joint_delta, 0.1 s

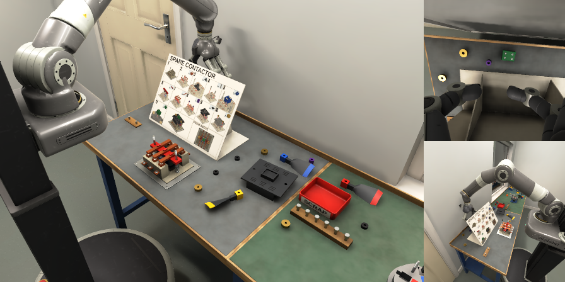R joints -24 55 -21 76 7 62 65, 706 141 169, -1 3 -100, 9 -100 -3, 39, tips 0 -32 158, 30 124 157, 0 30 160, -30 125 157. Torso joints 826. Base. Camera -154 -890 831, 52 60 -60, 75 -66 -1

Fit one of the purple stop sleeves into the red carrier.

R500547514491530449515501t500500500i500500500m500500500r500500500
